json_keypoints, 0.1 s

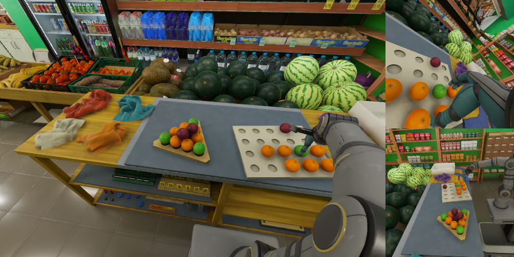R 444 -201 141, 5 -2 -100, 83 -56 5, 72, tips 13 -3 104, 18 82 105, 3 82 105. Base. Camera 21 170 577, 72 10 -69, 14 -99 0
{"arm": {"points": [438.7, -198.2, 261.1, 406.0, -175.0, 138.9, 482.4, -226.8, 143.6], "thumb": [12.8, -3.2, 104.4], "index": [18.0, 81.7, 105.1], "middle": [3.1, 82.0, 105.4]}, "base": [0.0, 0.0, 0.000]}

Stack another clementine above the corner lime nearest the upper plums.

{"arm": {"points": [434.0, -273.8, 249.3, 405.4, -246.9, 126.8, 473.1, -310.0, 132.2], "thumb": [12.8, -3.5, 104.4], "index": [18.0, 81.9, 105.1], "middle": [3.2, 82.2, 105.4]}, "base": [-0.1, -0.1, 0.000]}
